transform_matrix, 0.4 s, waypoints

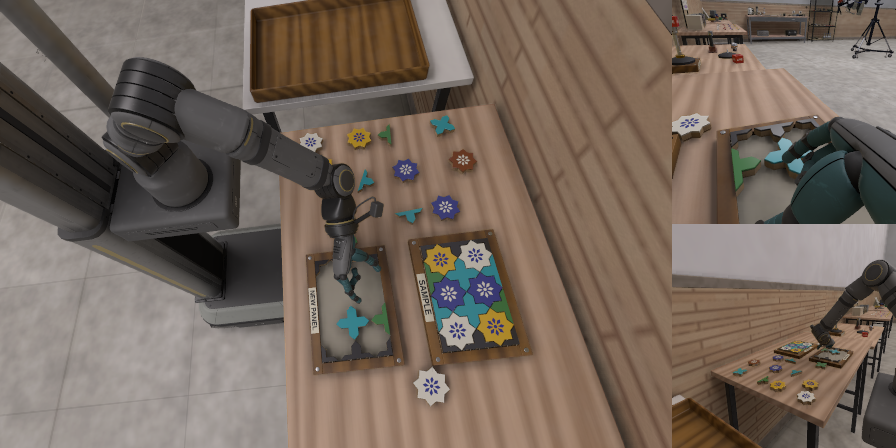R 466 -288 913, 53 -42 -73, -63 -78 0, 43, tips 13 1 104, 13 77 105, 5 36 62. Base. Camera 445 -450 1586, -4 41 -91, 99 -9 -8
matrix: 0.571 -0.627 0.529 0.466 -0.461 -0.779 -0.425 -0.288 0.679 -0.002 -0.734 0.913; gripper: 0.043; thumb: 0.013 0.001 0.104; index: 0.013 0.077 0.105; middle: 0.005 0.036 0.062
base: 0.000 0.000 0.000

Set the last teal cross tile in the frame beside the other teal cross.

matrix: 0.656 -0.373 0.656 0.549 -0.269 -0.928 -0.259 -0.151 0.705 -0.006 -0.709 0.913; gripper: 0.042
